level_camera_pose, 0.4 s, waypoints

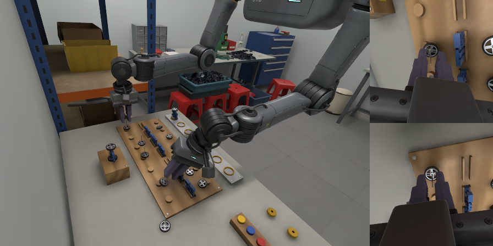R -207 426 675, 0 100 0, 85 0 53, 16. L -1 434 400, -49 87 1, 86 48 15, 16. Base. Camera 481, 5 53 84, 100 -9 0
R448607419500600500585500553016 L500608350451587501586548515016 B500500500

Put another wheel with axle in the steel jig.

R448607419500600500585500553001 L500609350451587501586549515001
